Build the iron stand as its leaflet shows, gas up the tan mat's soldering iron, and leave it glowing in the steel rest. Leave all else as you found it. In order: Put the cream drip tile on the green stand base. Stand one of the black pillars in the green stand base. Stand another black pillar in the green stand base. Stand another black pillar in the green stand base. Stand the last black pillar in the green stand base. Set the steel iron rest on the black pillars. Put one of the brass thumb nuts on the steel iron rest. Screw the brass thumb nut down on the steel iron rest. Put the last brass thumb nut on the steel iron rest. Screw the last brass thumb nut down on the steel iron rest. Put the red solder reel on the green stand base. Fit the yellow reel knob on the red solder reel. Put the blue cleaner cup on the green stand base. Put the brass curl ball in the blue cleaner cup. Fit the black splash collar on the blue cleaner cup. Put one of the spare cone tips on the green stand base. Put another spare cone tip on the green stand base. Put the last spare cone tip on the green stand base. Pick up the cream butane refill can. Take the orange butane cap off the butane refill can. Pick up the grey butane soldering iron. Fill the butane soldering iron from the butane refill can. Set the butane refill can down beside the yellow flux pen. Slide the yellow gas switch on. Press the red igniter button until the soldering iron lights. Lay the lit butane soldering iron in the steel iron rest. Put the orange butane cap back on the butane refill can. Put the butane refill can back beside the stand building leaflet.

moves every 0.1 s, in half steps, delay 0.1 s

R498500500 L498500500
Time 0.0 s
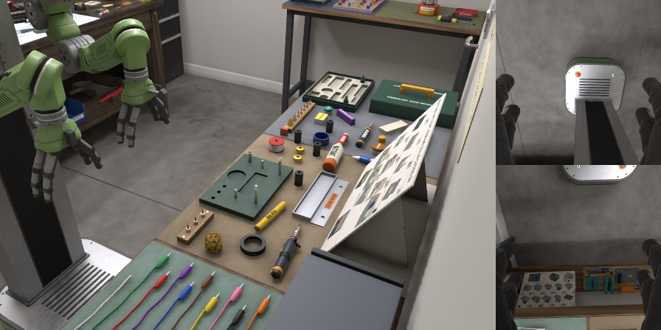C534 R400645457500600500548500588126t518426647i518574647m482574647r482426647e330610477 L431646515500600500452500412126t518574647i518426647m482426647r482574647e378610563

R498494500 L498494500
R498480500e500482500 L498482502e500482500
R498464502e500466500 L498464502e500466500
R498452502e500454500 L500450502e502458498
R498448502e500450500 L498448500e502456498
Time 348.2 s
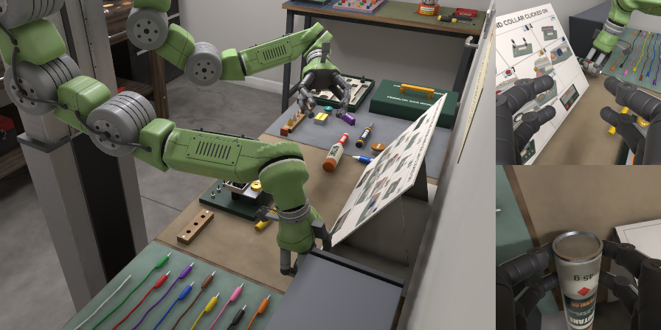C534 R535660403528596502552483584036t519474646i518526646m482527646r482473646e445594429 L549613484502534406400500498051t519534646i518467646m482467646r482533646e472605533

hold
R502506500498500498500
R506516500498500496500
R510524500498500496500
R512526500498500496500
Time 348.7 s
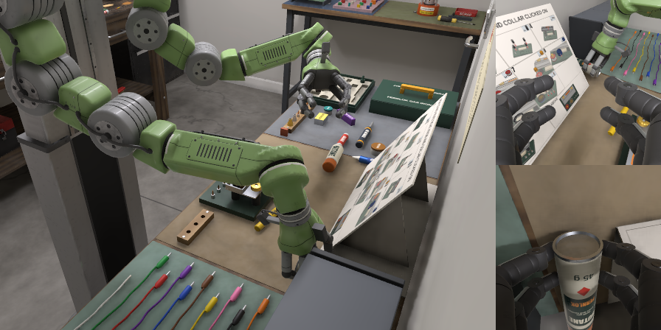C534 R537663403530595501552483584036t519474646i518526646m482527646r482473646e446595429 L549613484502534406400500498051t519534646i518467646m482467646r482533646e472605533

R508522500
R502514500
R500504500
hold
hold
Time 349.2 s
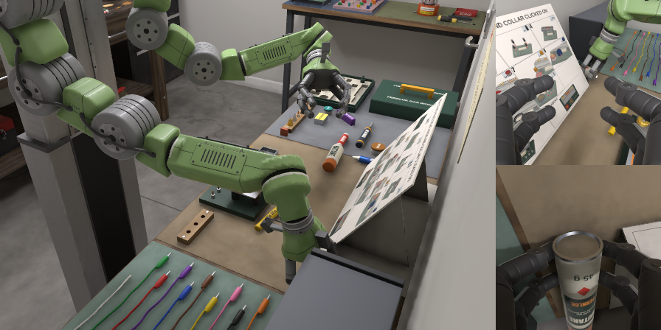C534 R538666403531595501552483584036t519474646i518526646m482527646r482473646e447596429 L549613484502534406400500498051t519534646i518467646m482467646r482533646e472605533

hold
Rt500530487i499457478m499457478r499542479
Rt500511497i500484496m500484496r500516496
Rt500499500i500500501m500500501r500500501
Rt500499500i500501500m500501500r500499500
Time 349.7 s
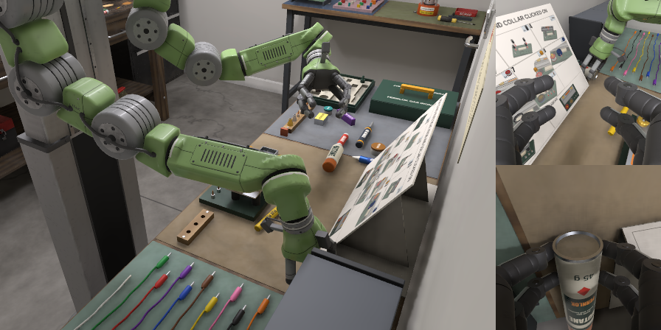C534 R538666403531595501552483584039t519473646i518528647m482528647r482472646e447596429 L549613484502534406400500498051t519534646i518467646m482467646r482533646e472605533

Rt500498500i500501500m500501500r500499500
Ri500501499m500501499r500498499
Rt500495500i500506500m500504500r500495500
Rt500491501i500508500m500507500r500492500
Rt500489501i500506500m500506500r500495500
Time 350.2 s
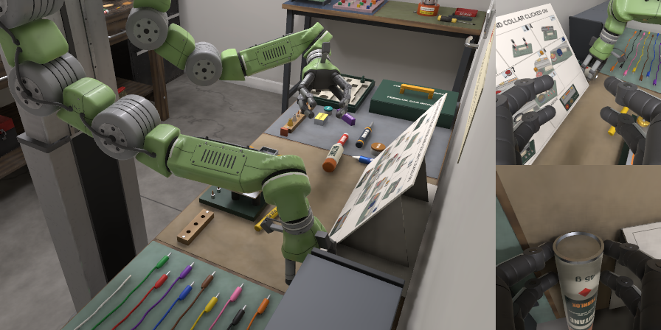C534 R538667403531595501552483584045t519471645i518532647m482532646r482468646e447596429 L549613484502534406400500498051t519534646i518467646m482467646r482533646e472605533

Rt500489501m500503500r500497500
Rt500490501
hold
hold
Rt499494501
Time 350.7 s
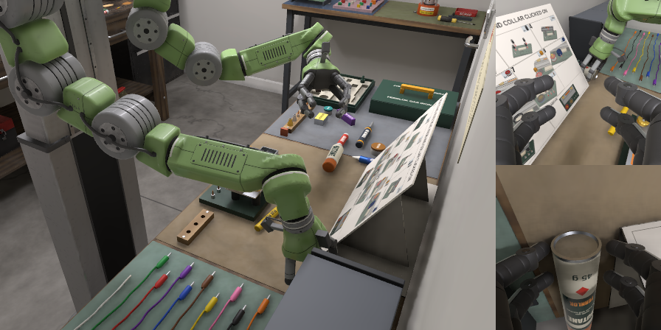C534 R539666403531595501552483584057t519463646i518536647m482536647r482464646e447596429 L549613484502534406400500498051t519534646i518467646m482467646r482533646e472605533

R494502498
R492494498
R490482498t500495501
R486458500t500499501
R480438500t501504500
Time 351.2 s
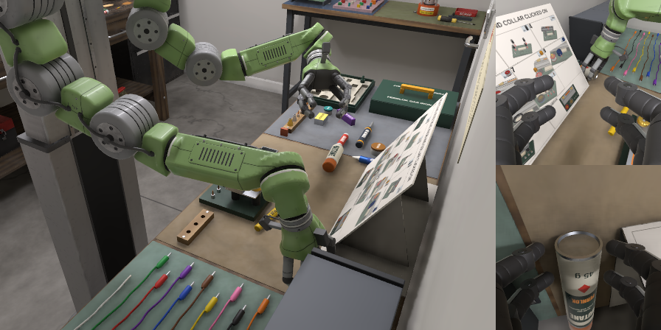C534 R537664403531595501552483584063t518458647i518536647m482536647r482464646e446596429 L549613484502534406400500498051t519534646i518467646m482467646r482533646e472605533

R466426494t501506499 L496498502
R454420488
R434418478
R414420468
R398422460
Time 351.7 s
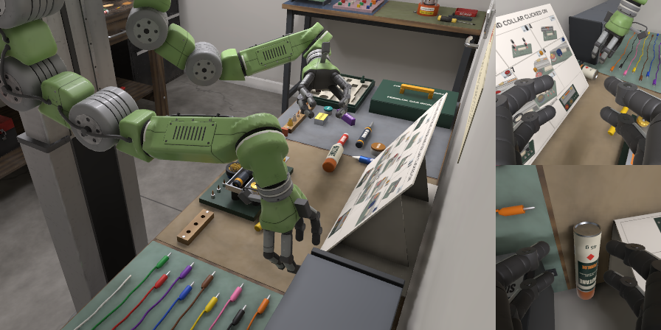C534 R525644400531595500552483584057t519463646i518536647m482536647r482464646e437593431 L549613484502534406400500498051t519534646i518467646m482467646r482533646e472605533

R392424458
R394426460
R404434464
R426450472
R450466482
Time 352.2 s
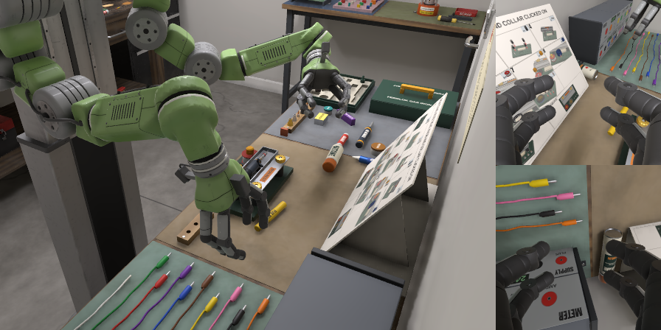C534 R498625390532595500552482584057t519464646i518536647m482536647r482464646e420588434 L549613484502534406400500498051t519534646i518467646m482467646r482533646e472605533

R476482490
R492494496e508534492
Re510538492
hold
Re508538494
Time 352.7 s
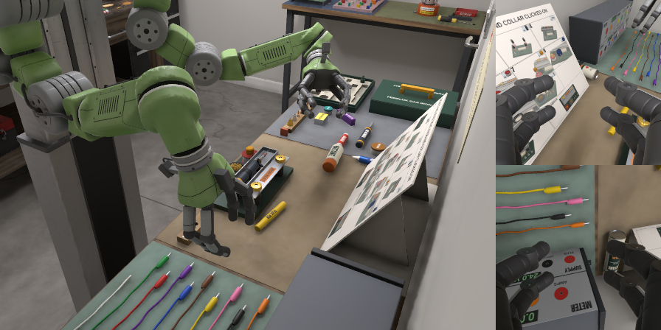C534 R496623388531595501552483584057t519464646i518536647m482536647r482464646e419586434 L549613484502534406400500498051t519534646i518467646m482467646r482533646e472605533

Re508538494
hold
hold
L492488502
L486474506
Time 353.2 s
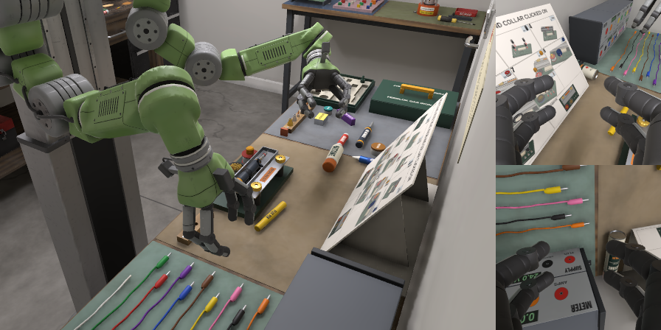C534 R496623388531595501552483584057t519464646i518536647m482536647r482464646e419588434 L549612484502534406400500498051t519534646i518467646m482467646r482533646e472605533

R496498500 L478454512
L470436516
L462422518
L460416518
L462418518
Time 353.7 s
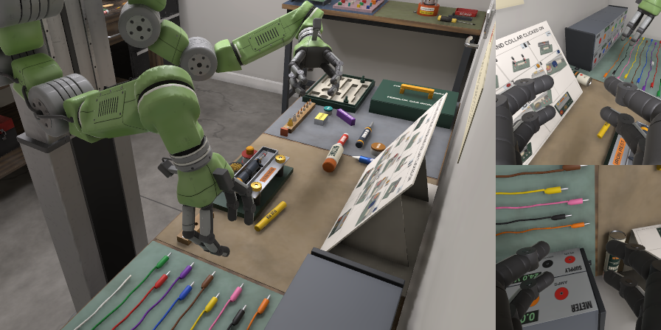C534 R495623388531595501552483584057t519464646i518536647m482536647r482464646e419588434 L541596488503534406400500497051t519534646i518467646m482467646r482533646e468600533

L466426516
L474444512
L482464508
L492482504
L496494502
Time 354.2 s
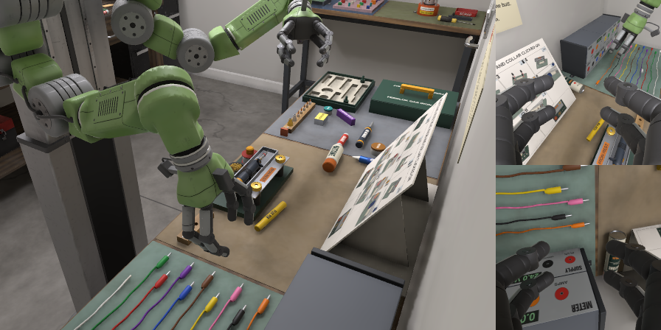C534 R495623388531595501552483584057t519464646i518536647m482536647r482464646e419588434 L536583491503534406400500497051t519534646i518467646m482467646r482533646e467595534

hold
hold
hold
hold
L496498502
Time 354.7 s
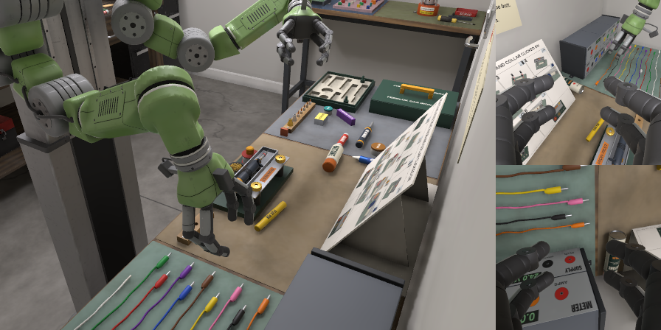C534 R495623388531595501552483584057t519464646i518536647m482536647r482464646e419588434 L536583491502534406400500498051t519534646i518467646m482467646r482533646e467595534

hold
hold
hold
B496500500
B483500500
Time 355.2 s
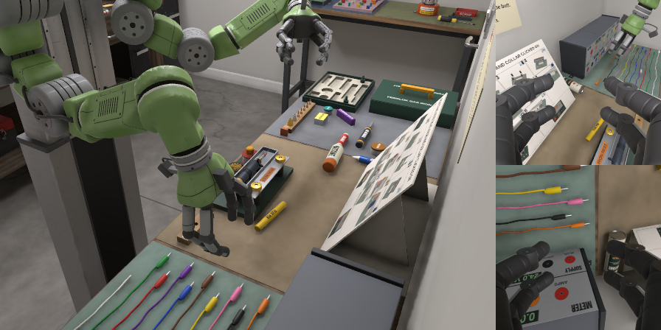C534 R495623388531595501552483584057t519464646i518536647m482536647r482464646e419588434 L535583491502534406400500498051t519534646i518467646m482467646r482533646e466595534

B468500500
B457500500
B457500500
B466500500
B483500500
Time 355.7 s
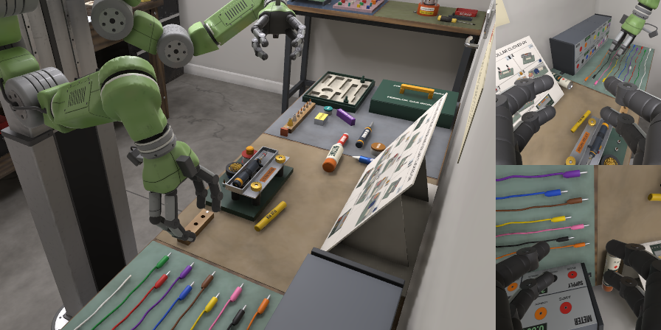C534 R478622398531595500552483584057t519464646i518536647m482536647r482464646e404588442 L518582501503533406400501497051t519534646i518467646m482467646r482533646e452595541

hold
hold
hold
hold
L482492510
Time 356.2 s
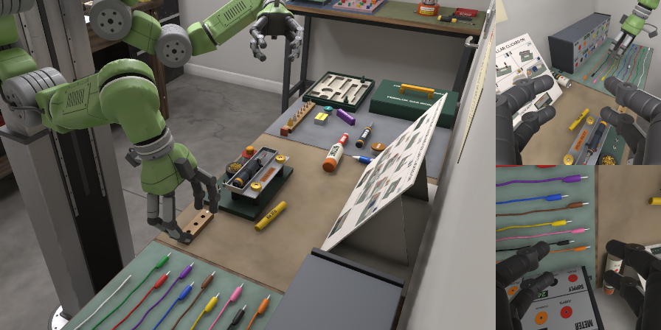C534 R480624397530595501552483584057t519464646i518536647m482536647r482464646e402588443 L521584499502534406400499498051t519534646i518467646m482467646r482533646e450595543

hold
hold
hold
hold
hold
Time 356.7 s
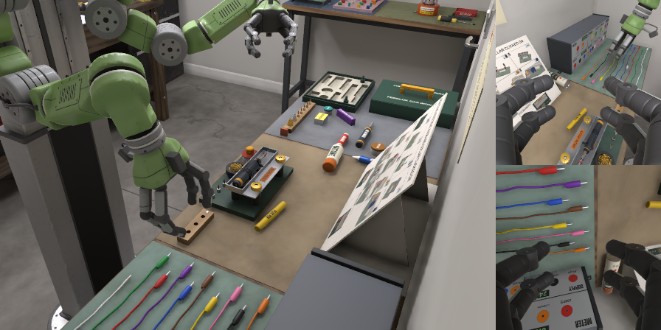C534 R477623398531595501552483584057t519464646i518536647m482536647r482464646e401588443 L517583501502534406400500498051t519534646i518467646m482467646r482533646e449595544

hold
hold
hold
hold
hold
